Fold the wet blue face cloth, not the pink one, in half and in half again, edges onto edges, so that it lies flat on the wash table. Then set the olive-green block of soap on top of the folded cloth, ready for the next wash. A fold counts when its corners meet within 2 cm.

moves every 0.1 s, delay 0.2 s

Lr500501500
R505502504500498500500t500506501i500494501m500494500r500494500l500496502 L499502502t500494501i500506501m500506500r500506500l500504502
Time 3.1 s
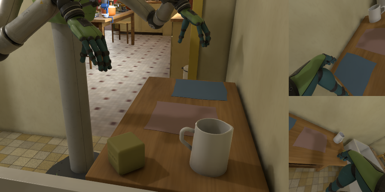C523 R462551441499600501576501435096t515488623i521606624m504606625r487607622l472604602e372546470 L551551521500600500424500565096t515512623i521394624m504394625r487393622l472396602e519539613

R513505511500495500500t500511501i500489501m500488500r500488500l500491504 L497506506500498500500t500489501i500511501m500512500r500512500l500509504
R523509518500492500500t500511501i500488501m500488500r500488500 L496511510500497500500t500488501i500512501m500512500r500512500
R531512524500490501500t500506500i500495500m500495500r500495500 L494514513500496501500t500494500i500505500m500505500r500505500l500504502
R536514528500488501500t500505500i500496500m500495500r500496500l501496502 L492517515501496501500t500495500i500504500m500505500r500504500l500504502
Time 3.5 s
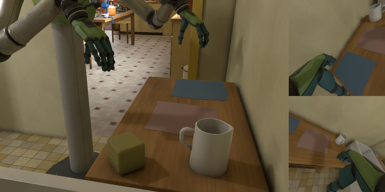C523 R467554445499600501580501440082t515498624i521595626m504596625r487596622l472597606e376547471 L550553523500600500423500563082t515502624i521405626m504404625r487404622l472403606e517540616

R538514529500487500500t500506501m500498500r500497500 L492517515501496501500t500491501i500504500m500503500r500503500
R539516531500486500500t500518501i500491501m500495500 L492518516501495501500t500498500i500501500
R539516531500486500500t500504500i500499500m500499500 L492518516500495500500t500491500i500504500m500502500
R540515531500486500500t500511499i500495500m500496500 L491519516500495500500t500503500i500499500m500501500
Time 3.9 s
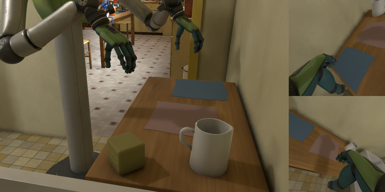C523 R484560458498600501590502457068t515507625i521589626m504591625r488592622l473593608e388549474 L547560530499600501419499558070t515494625i521410626m504409625r488408622l472407608e514544622

R540515531500486500500t500491499i500504499m500501500 L492519516501495501500t500503500i500499500
R539515531500486500500m500501500 L492519515501496501500
R539516531500486500500 L492520514500496501500
R539516531500486500500i500501500 L493521513500495501500
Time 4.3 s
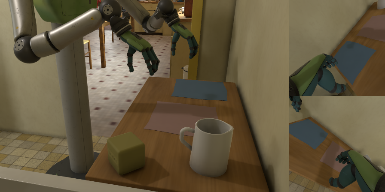C523 R501567471497600501597503477068t515507625i521590625m504590625r488592622l473593608e401549478 L543569537498600501415498552072t515496625i521409626m504410625r488409622l472407608e510547630

R539515531500486500500e530490506 L494522511501495500500
R536518530500488500500e528487504 L493523507501496500500
R532522527500491500500 L494523503500497501500
R524525522500494500500 L496521500500498501500
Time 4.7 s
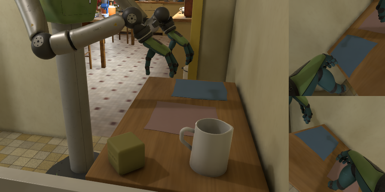C523 R519574484496600500600504498073t515503624i521591625m504591625r488592622l473593608e415545482 L540578541497600502411497546072t515496625i521409626m504410625r488409622l472407608e505551635

R516525518 L498518498
R508522512 L499513498
R504519508 L499509498
R501512504 L499506498
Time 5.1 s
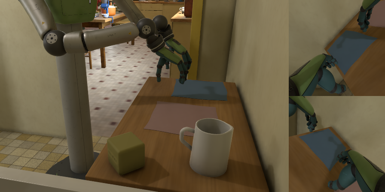C523 R527585492496600500600504503073t515503624i521591625m504591625r488592622l473593608e421546488 L539586541496600502410496544072t515497625i521409626m504410625r488409622l472407608e502553635

hold
R500500500
hold
hold
R501504500500499500500 L499503497500501500500
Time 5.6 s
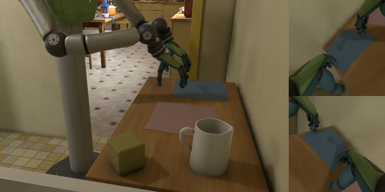C523 R527588493496600500600504503073t515503624i521591625m504591625r488592622l473593608e421547489 L539588541496600501410496544072t515497625i521409626m504410625r488409622l472407608e502553634

R502510500500498500500 L498509493500503500500
R502514500 L498513492500504500500
R501513500500499500500 L498513495
R500510500 L498510498
R500508500 L499509499
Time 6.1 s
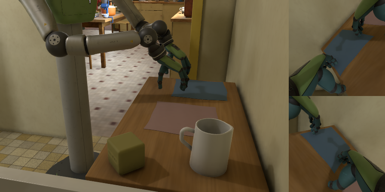C523 R528592493496600500600504505073t515503624i521591625m504591625r488592622l473593608e422547490 L538592538496600502412496548072t515497625i521409626m504410625r488409622l472407608e501554633

L500506500
R500502500
Lm500499500
hold
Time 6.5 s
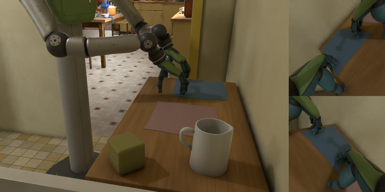C523 R528595493496600500600504505073t515503624i521591625m504591625r488592622l473593608e421548491 L538595538497600502412496548072t515497625i521409626m504410625r488409622l472407608e500555633

hold
R500501500 L500503500
R500504500 L500506500e502498501
R500505500 Lm500499501e502498501
L500506501
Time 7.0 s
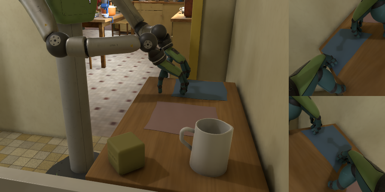C523 R528596493496600500600504505073t515503624i521591625m504591625r488592622l473593608e421548491 L538595538497600501412497548072t515497625i521410626m504410625r488409622l472407608e500555633

Lm500498501
hold
Lm500497501
R498503500 L497506501
R495504501 L494505502
R491505502 L490505503i500500499m500497501
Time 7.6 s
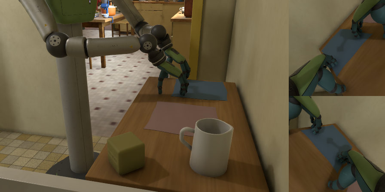C523 R528596494497600500600503505072t515503624i521591625m504591625r488592622l473593608e421548491 L538595538498600501412498548072t515497625i521410626m504410625r488409622l472407608e500554634

R486505503 L486505503501501502500
R482505504m501496501 L482505504i500501500m501503502
R481505504m501493501 L481505504m502508502
R481505503m501491501 L481505504m502512501
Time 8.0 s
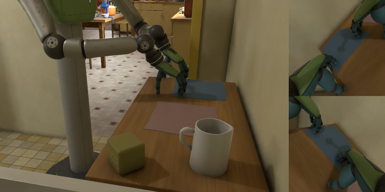C523 R524596495498600499600502505076t515503624i521591625m503597625r488592622l473593608e416551490 L534595539499600501412498548077t515497625i521409625m503400625r488409622l472407608e498555636

R480505504m501489500 L480505504m502516500
R480505504m501488500 L480505504m502518500
R480505504m501487500 L480505504m501518500
R480505503m501487500 L480505505m500517500
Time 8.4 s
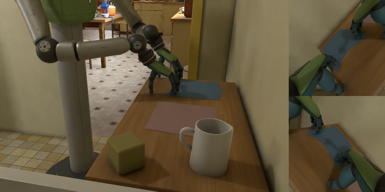C523 R517596496498600499600502505076t515503624i521591625m504597625r488592622l473593608e409554489 L527595540499600501413499548077t515497625i521410625m504401625r488409622l472407608e495557638

R480505503501501502500m501487500 L480505505m500515500
R480505503m501487500 L480505505501501502500m500514500
R480505503i500501500 L481505504m500513500
R480505503m500488500 L480504504i500499500
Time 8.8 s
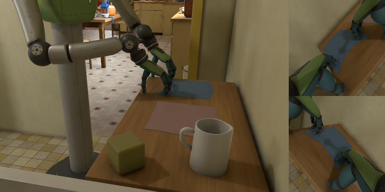C523 R509596498499600500600501505073t515503624i521590625m505593625r488592622l473593608e402556489 L520595542499600501413499549073t515497625i521410625m505409625r488409622l472407608e492558640

R480505504i500502500 L480504505
R480505504 L480505505
R480505504i500501500 L481505505m500508500
R480505503i500499500m500492500 L481504504m500507500e495501503
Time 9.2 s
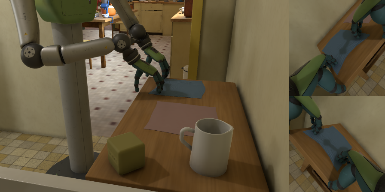C523 R502596500499600500600501504072t515503624i521591625m504589625r488592622l473593608e395558488 L513595544499600501413499549071t515497625i521409625m504412625r488409622l472407608e489559642

R480505503i500499500m500493500 L480504505m500506500
R481505503 L481504505
R481505504m500494500 L482504504m500505500
R483505503 L484504504m500505500
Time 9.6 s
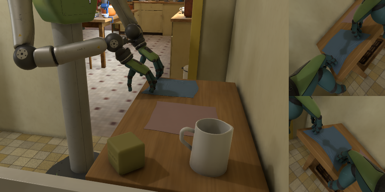C523 R495596501499600500600501504072t515503624i521591625m504589625r488592622l473593608e388559488 L506595545499600501413499549071t515497625i521409625m504412625r488409622l472407608e487560643

R485505503m500494500 L486504504501501502500m500505500
R489505502m500494500 L490504503
L494504501m500506501
R496505500 L496504501
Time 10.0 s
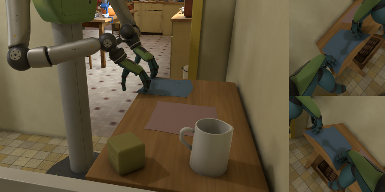C523 R489596503499600499600501504072t515503624i521591625m504590625r488592622l473593608e383560488 L501595547499600501413498550073t515497625i521409625m504410625r488409622l472407608e485560644

hold
Rm500494500 Lm501506500
R497502500 L498502501
R497498500t500501500l500498501 L498498501t500501500i500501500m501506500l500502501
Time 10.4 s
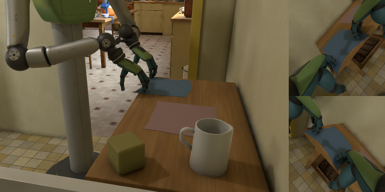C523 R489596503499600500600502504073t515503624i521591625m504590625r488592622l473593608e383560488 L500595547499600501413499550073t515497625i521409625m503409625r488409622l472407608e484560644

R498498499501501498500t500503500i500499500m500498500r500494500l500495501 L498497500499500498500m500502500r500504500l500504501
R500500499501501490500t500513500i500493500m500499500r500493500l500494501 L500500500496499492500t500490500i500506500m500500499r500507500l500506501
R500503499501501486500t500504500i500495500r500496500l500498500 L500503500493499488500t500499500i500503500m500501500r500502500l500503501
R501503499500501485500t500505500m500496500r500495500l500497500 L501503500493499486500t500498499i500504500r500502500
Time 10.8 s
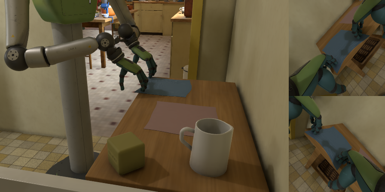C523 R488596503504600500600496504065t515507624i521589625m504587625r488587622l473587609e380560488 L500595547504600498413504549069t515495625i521411625m504413625r488412622l472412609e483561646

R502504500500500485500t501513499i500493500m500492500r500494500l500494500 L501504500493499486500t500498499i500504500m500504500r500503500l500502500e492499510
R501505500501500484500t500502500i500499500m500499500r500497500l500497500 L501505500492499487500r500504500
R502506499501501484500t500510499i500493500m500497500r500499500l500499500 L501506500492499486500t500495500i500505500m500505500r500505500l500504500
R502506499501501485500t499498500i500499500m500499500r500499500l500499500 L501507500493498486500t500493500i500503500m500502500r500506500l500505500
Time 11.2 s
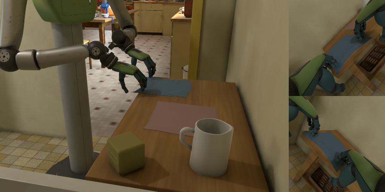C523 R490597503527596501596473503048t516518624i521582626m504581625r488581622l473582609e370562492 L501596547524596487416527546060t515491624i521416625m504416625r488416622l472415609e479560650

R502507500501500485500m500499500r500497500l500497500 L502507500493498486500t501484499i500508500m500504500
R502507499501500484500t500504500i500497500m500497500r500495500l500495500 L502507500493499487500t500496500i500504500m500504500r500503500l500503500
R502505499500501488500t500501500r500498500l500497500 L501504500495500490500t499498500i500504500m500505500r500503500l500503500
R502502500i500495500m500495500r500497500l500497500 L502501499t499498500i500502500m500501500r500505500l500505500
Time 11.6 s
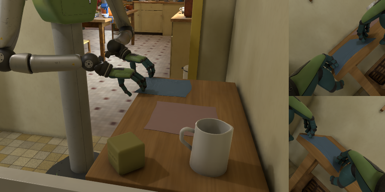C523 R492600502549587501587451502047t515518624i521580626m504580625r488578622l473580609e363563496 L502599546543587478422549540043t516479624i521423625m504421625r488422622l472419609e474561653

R503499500500500499500t500501500i500495500m500495500r500496500l500497500 L502499499499500499500t500487498i500507499m500502499
R502499499i500495500m500495500r500495500l500496500 L503498499t500500501i500502500m500502500r500502500l500501500
R502498499t500503500i500495500m500495500r500495500l500496500 Lt500500501i500504500m500504500r500504500l500504500
R502498499i500498500m500499500r500495500l500495500 L502499500t500502501m500504501r500504500l500504500
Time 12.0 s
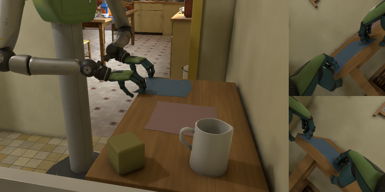C523 R493600502553585500585447501038t515521624i521573626m504574625r488574622l473576609e363563497 L503599546547585475425553539033t515474623i521428625m504424625r488426622l472424609e474561653

R502499500t501511498i500493498m500497499r500495500l500495500 L503499500t500497500i500504500m500504500r500505500l500504500
R502499500t500501500i500497500m500497500r500498500l500498500 L503498500t500496500i500504500m500504500r500504500l500504500
R502498499t500502500i500496500m500496500r500496500l500496500 L502498499t500496500i500504500m500505500r500505500l500505500
R502497499t499501501i500497501m500496501 L501498499t500496500i500504500m500505500l500505500
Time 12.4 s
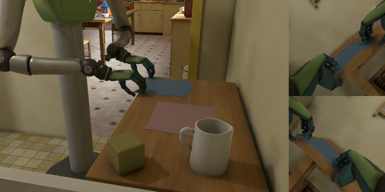C523 R494599502553585501585447501027t516527623i521568625m504570625r488568622l472570609e364563496 L504598546547585475425553539030t515475624i521432625m504429625r488432622l472429609e474561653

R501497500i500495500m500496500r500495500l500495500 L501497500t500496500i500504500m500505500r500504500l500505500
R501497500t500503500i500495500m500495500r500496500l500496500 L501496500t500496500i500504500m500505500r500503500l500504500e504499500
R501497500t500504500i500495500m500495500r500495500l500495500 L501497500t500496500i500504500m500505500r500505500l500504500e504499499
R501497500t500504500i500496500m500495500r500496500 L501497500t500496500i500505500m500505500l500504500
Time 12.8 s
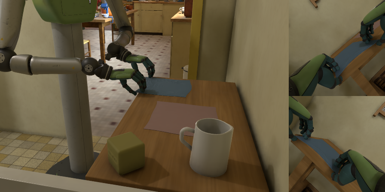C523 R494598502553585501585447501021t515528624i521563625m504565625r488563622l472565609e365563496 L505597545547585475425553539019t515470624i521437625m504435625r488436622l472435609e475561653

R501497500i500495500m500495500r500495500l500496500 L501497500t500496500i500505500m500505500r500505500l500504500
R502496499t500504500i500496500m500495500l500496500 L501497499t500498499i500501500m500501500r500504500l500504500
R502496499t500504500i500494500m500495500r500494500l500495500 L501497499t501488496i500505498m500503499r500505500l500505500
R501497500t500504500i500494500m500495500r500494500l500495500 L501497500t500498500i500503500m500503500r500503500l500503500
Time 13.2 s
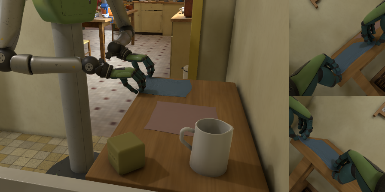C523 R495597501553585501585447501011t515532624i521558626m504559625r488558622l472560609e365563496 L505596545547585476425553539010t515466624i521442625m504441625r488442622l472440609e476561653

R501498500t500504500i500494500m500495500r500494500l500495500 L502498500t499499501i500503500m500504500r500505500l500506500
Rt500504500i500493499m500495500r500494500l500495500 L501499500t499501502i500503501m500504501r500505500l500506500
R502495499t500505500i500494498m500494500r500495500l501495500 L502495499500500501500t500497500i500504500m500505500r500505500l500506500
R504489499500500502500t500506500m500494500l501495500 L504488498501500502500t500495500i500505500m500505500r500505500l500505500
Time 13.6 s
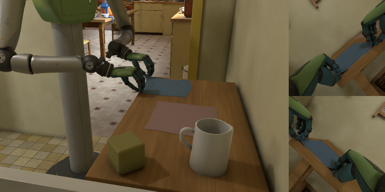C523 R495596501553585501585447501002t515536625i521552626m504553626r488551622l472554609e365563496 L506595545547585475425553539003t515462624i521445625m504445625r488448622l472446610e476560653

R507480497500500504500t500506499m500498499 L507479497501500503500t500495500i500506499m500505500
R509471496501500505500t502521492i498488495m501494496 L509471496501500504500t500495500i500507499m500506500e514497495
R508467497501502506500t504534484i497481491m501490494 L512468495502503505500t500493499
R506465497501505507500t505538480i497478489m501488493e518500497 L516466494502506505500t501486495i499508497m500505497
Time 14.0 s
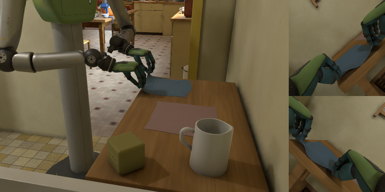C523 R498588500549587501587451501000t515537625i521550625m504551626r488547622l473549609e369562493 L508586544543587477422549540000t515461625i521447626m504449627r488452622l472451610e480560651

R503467498501509508500m501489494 L519468493502510505500t503471488i498515494m501509495
R500467499501513509500 L522468490502515505500t505460479i498521490m501512492
R499469500502516509500t505536481 L524469489502517505500t505462480m501511493
R498469500502517509500 L523470488503517505500
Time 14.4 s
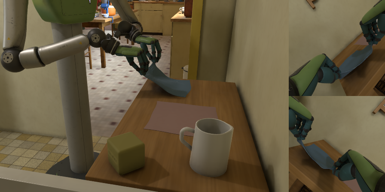C523 R499573499538593498592462488000t515539625i522551626m501550626r488547622l473549609e378564495 L516572540533591474426542553000t515459625i518450625m505450626r488453622l472451610e493553651

R498470500503516510500 L523471487503517504500
R499473501504516510500e537493498 L522473486503517504500
R499475502504516510500e536485484 L521475485503517505500
R500476501504516509500e537481479 L522476483503517505500
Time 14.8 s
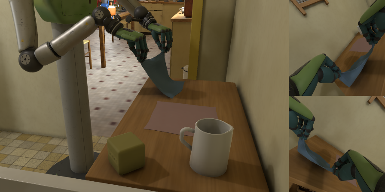C523 R498560499523597495590476464000t515540624i522551626m502550626r488547622l473549609e393564499 L525560534520594472440535572000t515457625i521450626m505449626r488453622l472451610e509540650

R500479501505516509500t504534482e536479481 L521479483504517504500
R501481502506516509500e534477483 L519482482504517503500
R501483502507516508500e532476485 L518484481504516503500
R502484502507516508500e530475487 L518484479504516504500
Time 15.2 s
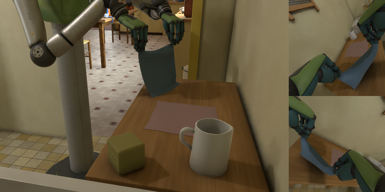C523 R497551500510600499581492442000t516541624i522551626m502550626r488547622l473549609e408555490 L534550527508596474459527587000t514457624i521450626m505449626r488453622l472451610e521528645

R503486503507516507500e528477490 L517487478505517503500
R504489504508516506500e524460471 L516489478505517502500
R502492503508516505500e517443452 L513491478503517502500
R497494501506517504500e512441455 L508494478502517501500
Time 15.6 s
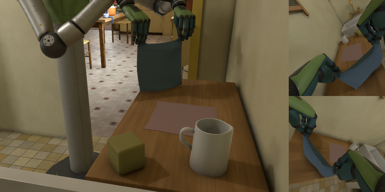C523 R498545503501600509565506424000t516543624i522551626m501550626r488547622l473549609e420542482 L541544518498598480481519596000t514456624i521450626m505449626r488453622l472451610e528522632

R495496504506517503500e509452471 L504496480501517501500
R495498505506517503500e508461481 L502498480500517501500
R496500505506517502500e508469488 L501500479500517500500
R496500505505517501500e507476493 L501500479500517500500
